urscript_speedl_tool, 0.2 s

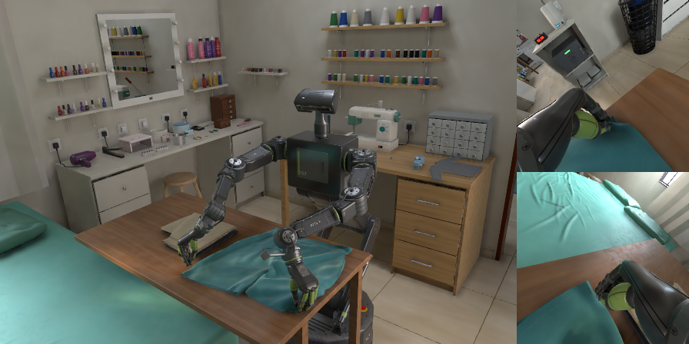R -303 826 1329, -1 99 -16, -100 0 7, 0, tips 14 44 123, 22 52 126, 4 49 124, -12 51 122, -28 53 109. L 87 848 1069, -11 99 -8, -64 -1 77, 0, tips 14 -38 125, 20 -51 126, 5 -52 126, -13 -47 122, -28 -49 110. Base. Camera 1644, -2 34 94, 100 5 0

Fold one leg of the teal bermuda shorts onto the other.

speedl(in_tool([0.000, -0.002, 0.000, 0.00, 0.00, 0.00]), a=5) # right
rq_move(255) # right
set_thumb([-0.004, -0.011, -0.002]) # right
set_index([0.004, 0.008, 0.001]) # right
set_middle([-0.005, 0.013, 0.002]) # right
set_ring([-0.003, 0.008, 0.000]) # right
set_little([-0.003, 0.010, 0.003]) # right
speedl(in_tool([0.000, 0.000, 0.000, 0.00, 0.00, 0.00]), a=5) # left
rq_move(255) # left
set_thumb([0.000, 0.000, 0.000]) # left
set_index([0.000, 0.000, 0.000]) # left
set_middle([0.000, 0.000, 0.000]) # left
set_ring([0.000, 0.000, 0.000]) # left
set_little([0.000, 0.000, 0.000]) # left
set_base([0.000, 0.000, 0.00])
